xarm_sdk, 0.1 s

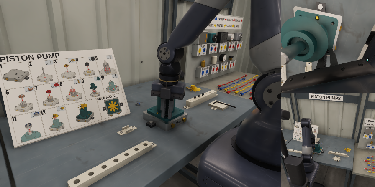R 361 54 55, 0 0 -100, -89 -45 0, 14. Base. Camera -19 519 352, 70 -62 -34, -66 -75 1
arm.set_servo_cartesian([361.0, 54.2, 55.3, 179.9, 0.1, -63.1])
arm.set_gripper_position(104)
base.move(0.0, 0.0, 0.0)

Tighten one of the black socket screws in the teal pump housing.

arm.set_servo_cartesian([359.8, 53.0, 54.9, 180.3, -0.1, -37.1])
base.move(0.0, 0.1, 0.0)
